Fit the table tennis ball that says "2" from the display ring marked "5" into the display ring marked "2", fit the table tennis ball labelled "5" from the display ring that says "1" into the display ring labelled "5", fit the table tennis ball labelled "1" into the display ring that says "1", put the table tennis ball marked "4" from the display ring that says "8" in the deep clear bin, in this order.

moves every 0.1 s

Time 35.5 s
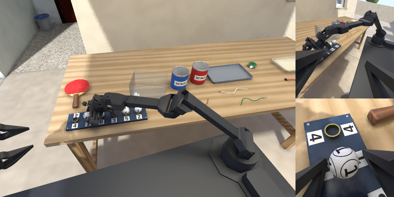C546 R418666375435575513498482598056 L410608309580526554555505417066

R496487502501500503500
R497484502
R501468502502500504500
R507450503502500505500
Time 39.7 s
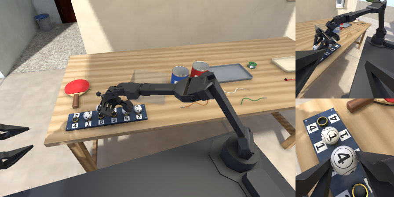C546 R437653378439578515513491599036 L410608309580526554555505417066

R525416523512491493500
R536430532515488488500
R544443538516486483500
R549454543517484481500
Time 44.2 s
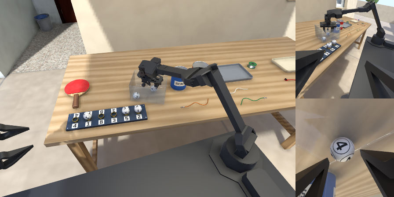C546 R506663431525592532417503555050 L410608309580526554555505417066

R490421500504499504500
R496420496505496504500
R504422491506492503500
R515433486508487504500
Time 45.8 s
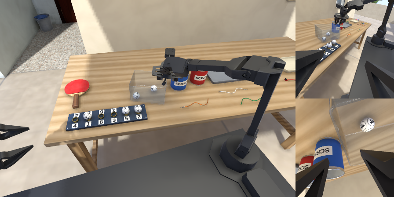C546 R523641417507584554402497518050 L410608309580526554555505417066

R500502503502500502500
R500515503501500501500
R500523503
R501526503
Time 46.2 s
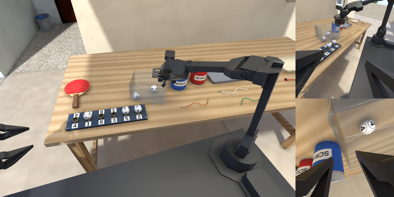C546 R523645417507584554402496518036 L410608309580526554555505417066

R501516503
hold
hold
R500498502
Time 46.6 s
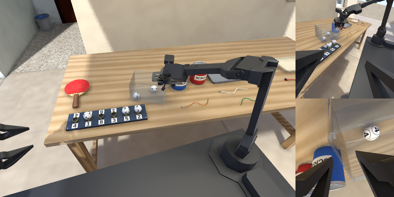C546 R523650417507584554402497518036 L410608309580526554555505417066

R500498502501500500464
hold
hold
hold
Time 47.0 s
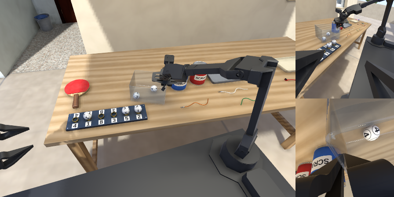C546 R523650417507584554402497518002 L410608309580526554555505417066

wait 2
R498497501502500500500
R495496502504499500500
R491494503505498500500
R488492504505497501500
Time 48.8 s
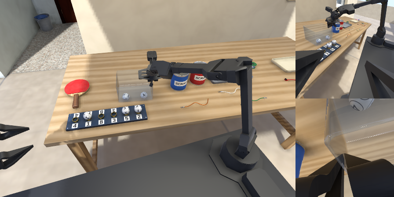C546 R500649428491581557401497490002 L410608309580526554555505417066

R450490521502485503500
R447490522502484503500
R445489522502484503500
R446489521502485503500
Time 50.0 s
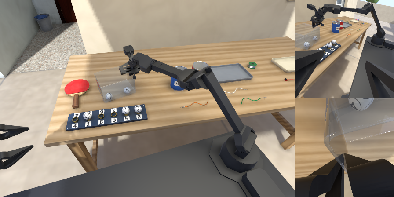C546 R471649442473582550410496457002 L410608309580526554555505417066

hold
hold
hold
R499492503501500501540
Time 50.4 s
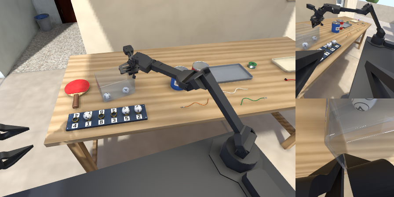C546 R470649442473582550410496457002 L410608309580526554555505417066

R499492503501500501540
R499491503501500501540
R499488503501500502511
hold
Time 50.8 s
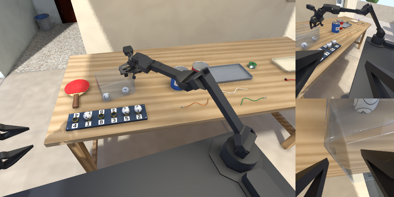C546 R470650442473583549410496457052 L410608309580526554555505417066

hold
R500485504
R500467504503500503500
R500446503505500504500
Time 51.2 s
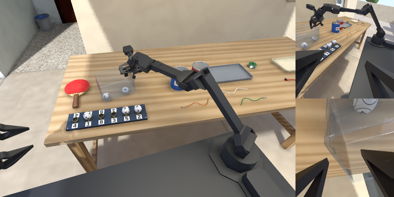C546 R470649442473583549410496457052 L410608309580526554555505417066

R502430499505499505500
R505418494
R509415489504499505500
R513422485
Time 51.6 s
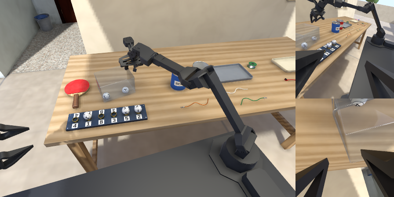C546 R472635440472583549410496457052 L410608309580526554555505417066

R514435484
R512447485
R508460489
hold
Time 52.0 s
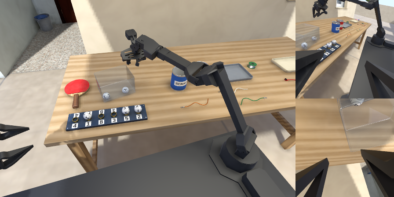C546 R476626436472582550410495457052 L410608309580526554555505417066

hold
hold
hold
hold
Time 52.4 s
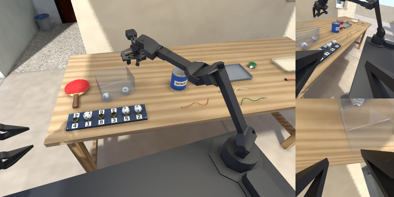C546 R476626436472582549410495457052 L410608309580526554555505417066

hold
hold
hold
hold
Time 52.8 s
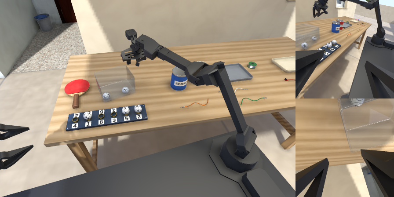C546 R476626436472582549410495457052 L410608309580526554555505417066

done
